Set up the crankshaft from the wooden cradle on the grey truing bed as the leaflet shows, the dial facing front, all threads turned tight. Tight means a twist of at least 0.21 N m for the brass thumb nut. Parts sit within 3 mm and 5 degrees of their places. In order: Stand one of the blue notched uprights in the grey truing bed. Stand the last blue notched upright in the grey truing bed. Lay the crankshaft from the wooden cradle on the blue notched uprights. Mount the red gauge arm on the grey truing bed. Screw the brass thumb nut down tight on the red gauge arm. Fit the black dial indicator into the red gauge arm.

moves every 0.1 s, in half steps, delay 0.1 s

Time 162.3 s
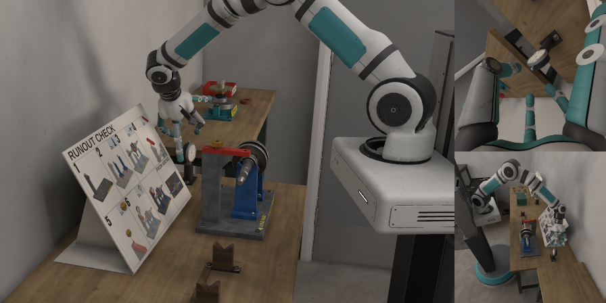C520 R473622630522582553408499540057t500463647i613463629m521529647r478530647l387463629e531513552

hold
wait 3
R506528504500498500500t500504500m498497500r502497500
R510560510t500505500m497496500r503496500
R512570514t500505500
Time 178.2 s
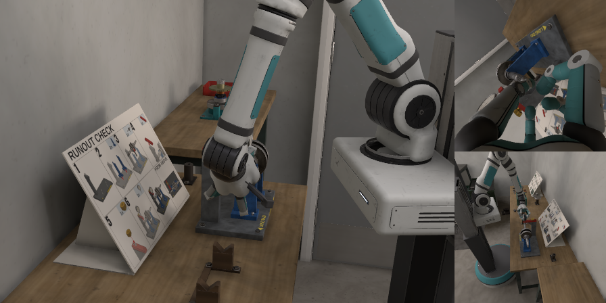C520 R510626540517558580402500521020t500501646i526492608m515521608r484522608l474492608e540497502

R500498492t500498501
R498500488
R498498482
R496484472
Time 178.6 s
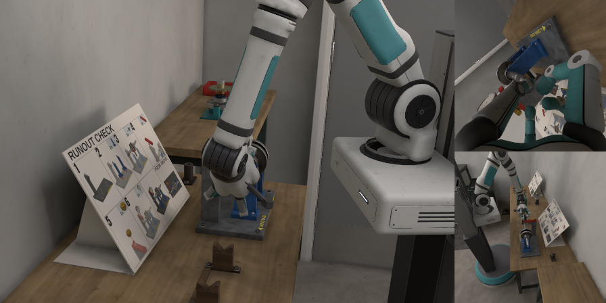C520 R510626538517557580402500521020t500500647i526492608m515521608r484522608l474492608e540497501

R494472464
R492466460t500501500
R492466460
R492466460
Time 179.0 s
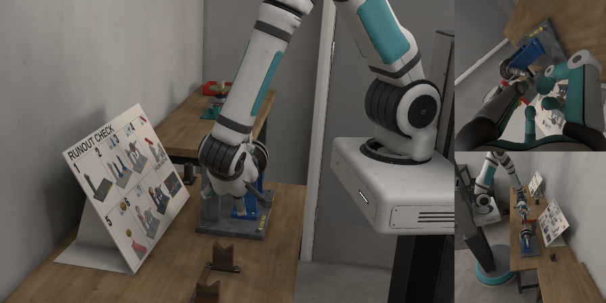C520 R508621530517557580402500521020t500500647i526492608m515521608r484522608l474492608e543496498

R492466458
R492466460
R492468464
R496480478
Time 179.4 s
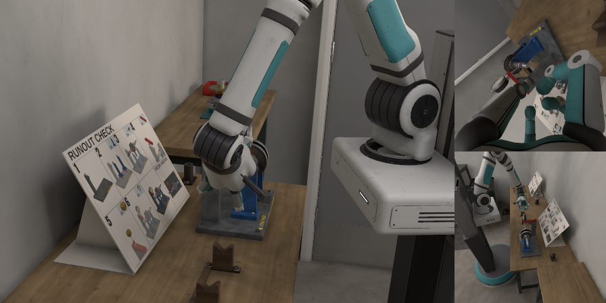C520 R506614521517557580402500521020t500500647i526492608m515521608r484522608l474492608e547494496

hold
R502500502
hold
hold
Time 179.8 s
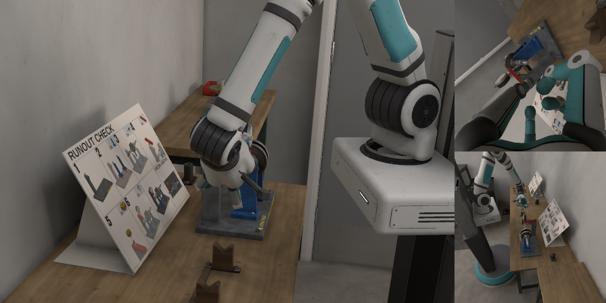C520 R506611518517557580402500521020t500500647i526492608m515521608r484522608l474492608e549493495

hold
R518488518496504496500
R534476536492506490500
R548468554482510482500
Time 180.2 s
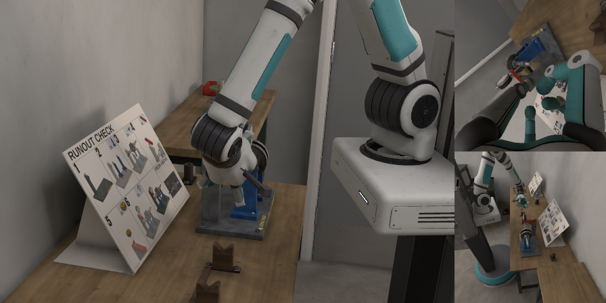C520 R509609521521559578403504523020t500500647i526492608m515522608r484522608l474492608e552491498

R558466566472512476500
R558468572462512478500
R554472570454510482500
R548478568450504490500
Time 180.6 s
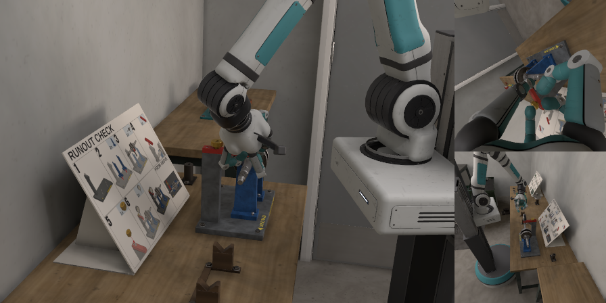C520 R520604534536571561407524527020t500500647i526492608m515521608r484522608l474492608e563485509

R544482566450500496500
R540486564452496500500
R536490560452494506500
R534492560454492510500
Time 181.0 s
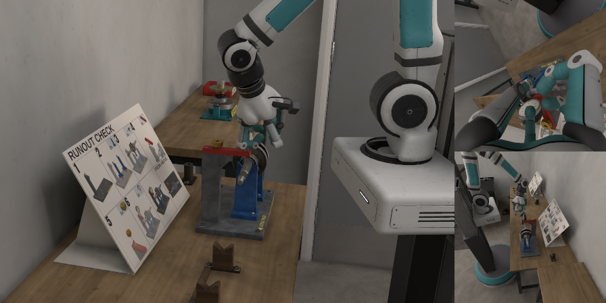C520 R530601548536590526407534513020t500500647i526492608m515521608r484522608l474492608e585481517

R532494560458490514500
R530500564460488516500
R528500564460488518500
R526502566462488522500
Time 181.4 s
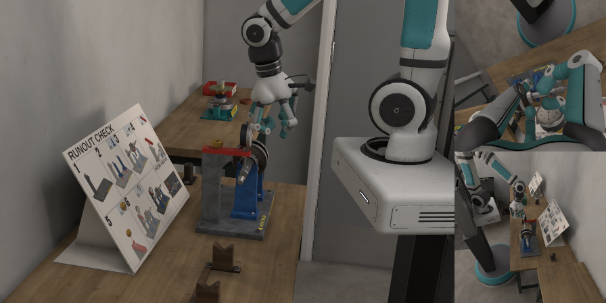C520 R535600559524597501403524497020t500500647i526492608m515522608r484522608l474492608e591481515

R526506568464486524500
R524508572466486528500
R522510576468488532500
R520516578470488538500
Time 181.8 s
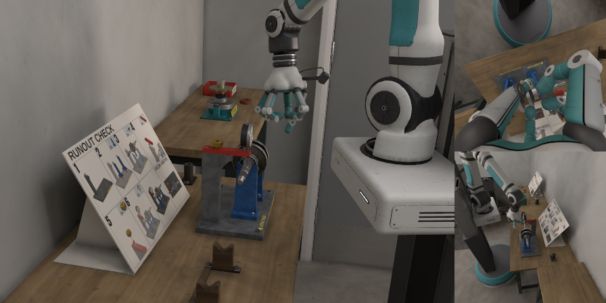C520 R540601574505597475401501485020t500500647i526492608m515522608r484522608l474492608e585481521

R518520580472490542500
R514524584476494546500
R508528584482496548500
R502532584490502550500
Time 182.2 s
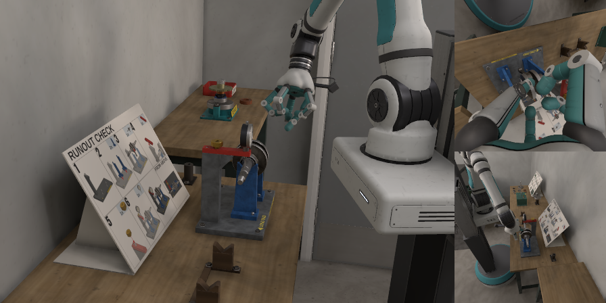C520 R542606592476586455408466482020t500500647i526492608m515522608r484522608l474492608e580485542

R496534584498508550500
R488538582508514544500
R480542580518520538500
R470544576526522528500
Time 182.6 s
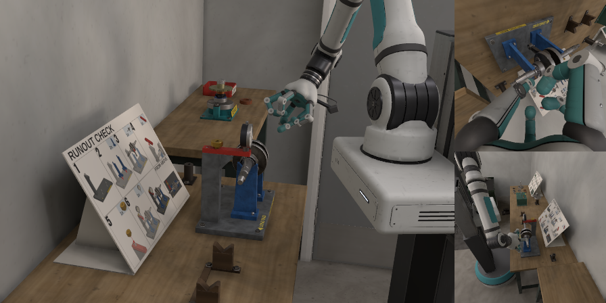C520 R539615613442571461427433488020t500500647i526492608m515522608r484522608l474492608e583497567

R462544568530522518500
R456540548526518510500
R456532524518512504500
R468518496512506500500
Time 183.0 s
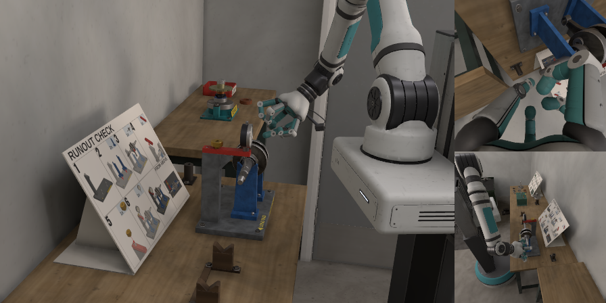C520 R531623625431570480432428485020t500500647i526492608m515522608r484522608l474492608e583501572

R484504478
R496498480
hold
R498498498
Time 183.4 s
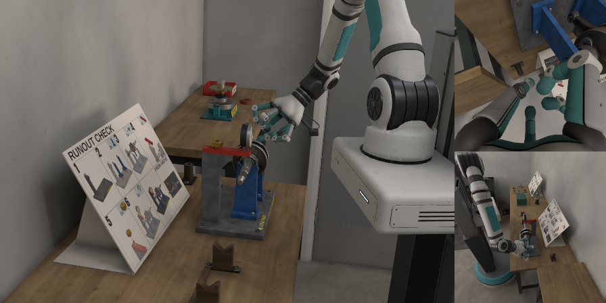C520 R528625623431571484431429484020t500500647i526492608m515522608r484522608l474492608e581501571

hold
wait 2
R500498496
R500498494
hold
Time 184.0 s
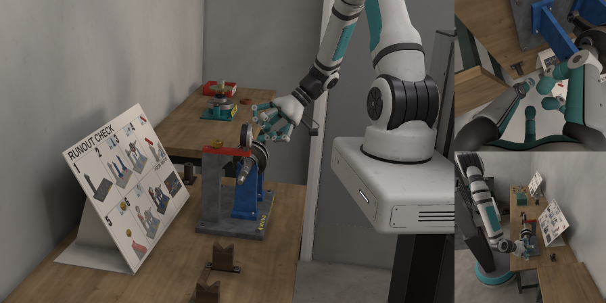C520 R528625623431571484431429484020t500500647i526492608m515522608r484522608l474492608e581500571

hold
hold
R498498492
R494498486500502500500
R494498486
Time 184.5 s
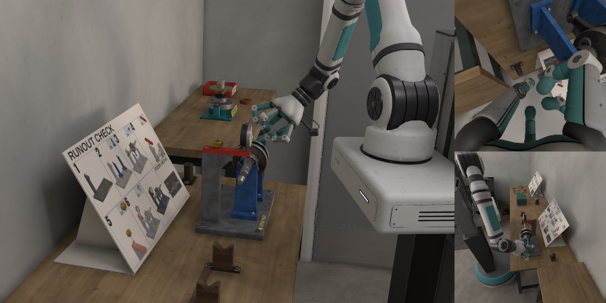C520 R528625622431571484431429484020t500500647i526492608m515522608r484522608l474492608e581500570

R496498488
R498500488
R498500488
R498498488t500499500
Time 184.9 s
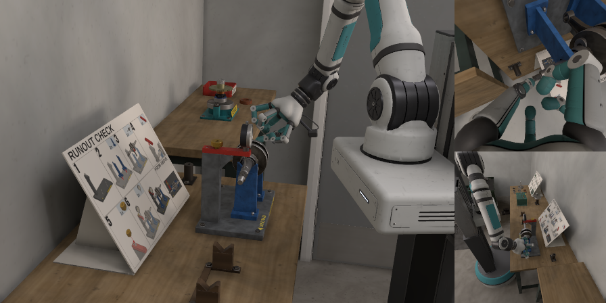C520 R527625620431571485431429484020t500500647i526492608m515522608r484522608l474492608e580499569

R498500486
hold
hold
R502498500
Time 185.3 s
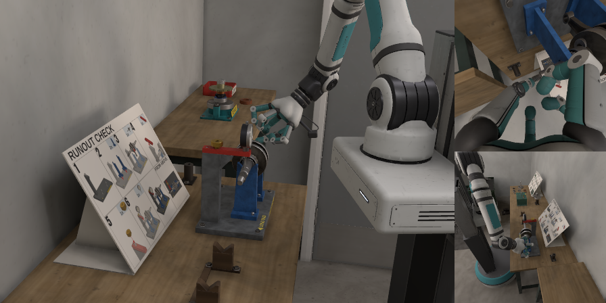C520 R527625619431571485431429484020t500500646i526492608m515522608r484522608l474492608e580498568

R502498506
R504498512
R504500516
hold
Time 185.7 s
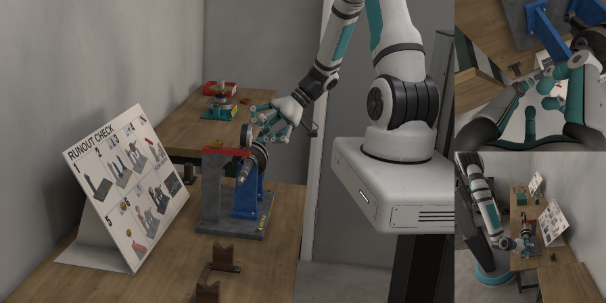C520 R527624620431571485431429484020t500500647i526492608m515522608r484522608l474492608e580499569

R500498502
R500498498500500500500
R500498498
R502498500
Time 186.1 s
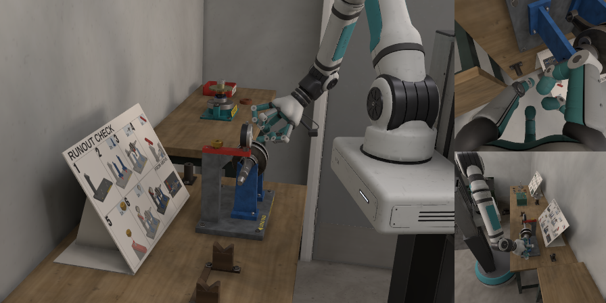C520 R528625621431571484431429485020t500500647i526492608m515522608r484522608l474492608e581500570

R506492506
R514486512
R528472518
R542460522
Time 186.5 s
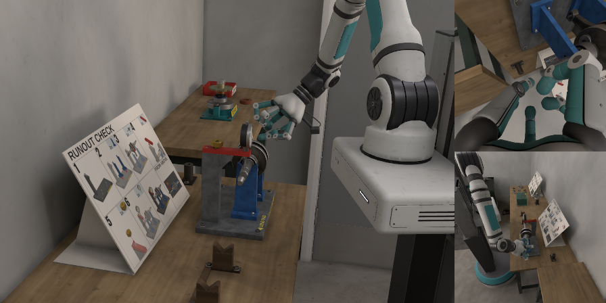C520 R530623623431571484431429485020t500500647i526492608m515522608r484522608l474492608e581500570

R554448526
R562440526
R556444522
R546452516
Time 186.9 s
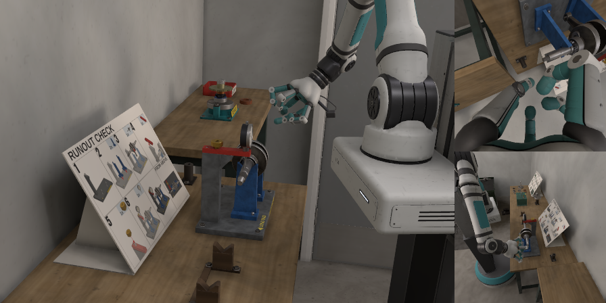C520 R542611630431571485431429485020t500500647i526492608m515522608r484522608l474492608e587497566

R532466510
R522476506
R510488502
R502496500
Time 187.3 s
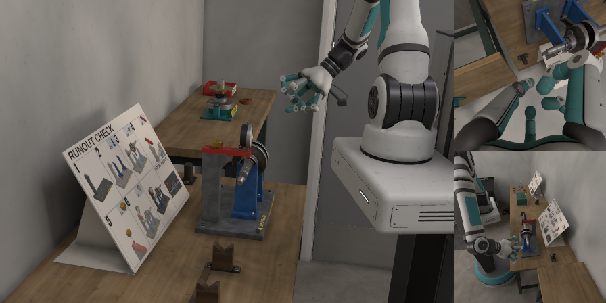C520 R549604632431571484431429485020t500500647i526492608m515522608r484522608l474492608e590495564

hold
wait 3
Rt500496502i501500504m501501504r499501504l499500504
Rt500474508i509497521m506508521r494508521l491497521
Rt500442509i532490537m520527537r480527537l468490537
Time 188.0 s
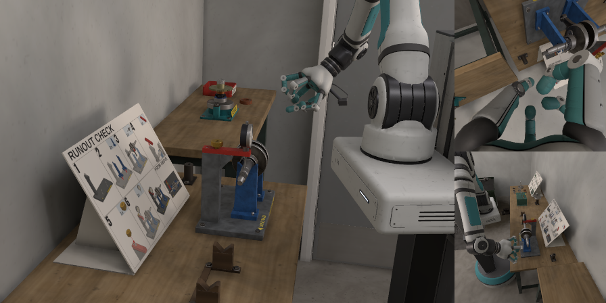C520 R549604632431571484431429485022t500497648i526492610m516522611r484523611l474492611e590495564

Rt500429501i547484533m530541533r471540533l453485533
Rt500441494i549484517m531542517r470542517l450484517
Rt500465491
Rt500482493i516495498m509513498r490513498l484495498
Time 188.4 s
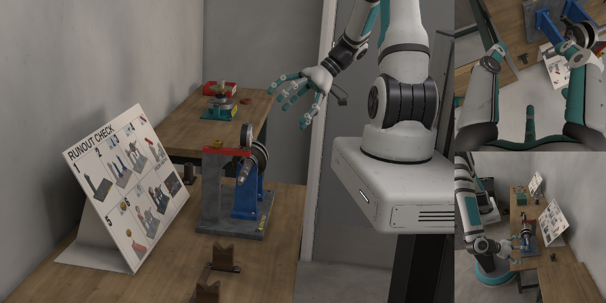C520 R549604632431571484431429485143t500422651i576475648m548565648r453565648l423475648e590495564

Ri506498499r497504499
Ri502499500
Rt500499500
hold
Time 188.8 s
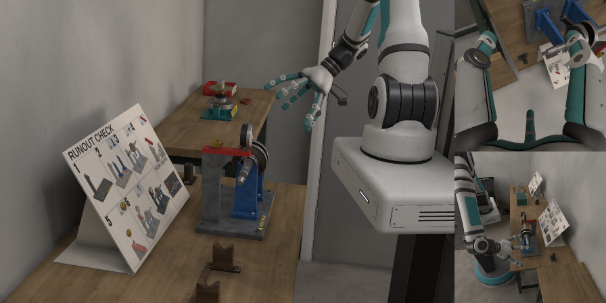C520 R549604632431571484431429485158t500410646i586472646m552572647r447573646l414472646e590495564

hold
hold
hold
hold
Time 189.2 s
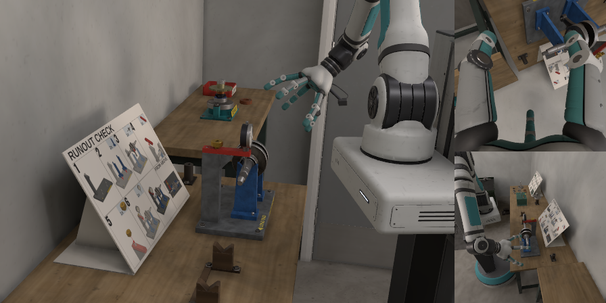C520 R549604632431571484431429485158t500410647i585472647m553573647r447573646l414472646e590495564

hold
hold
hold
hold
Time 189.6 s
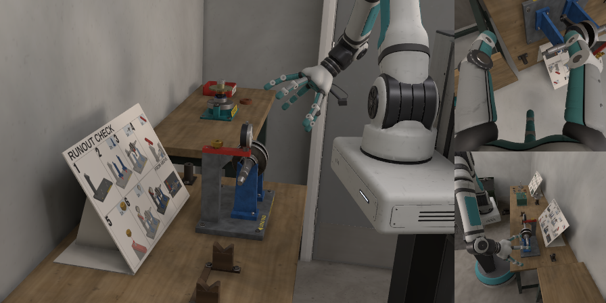C520 R549604632431571484431429485158t500410647i585472647m553573647r447573646l414472646e590495564

done
